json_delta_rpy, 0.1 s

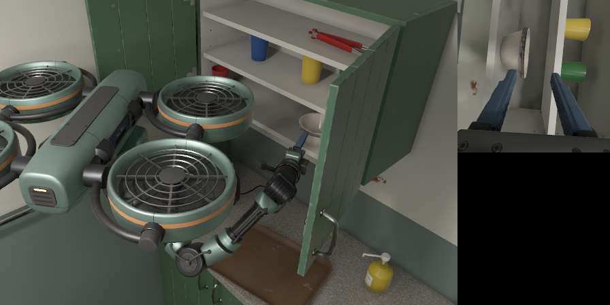R 243 -502 615, 97 -23 -5, 5 -2 100, 50. Camera -838 -437 1320, 81 12 -57, 16 -99 2

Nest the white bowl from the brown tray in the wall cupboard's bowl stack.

{"done": true}
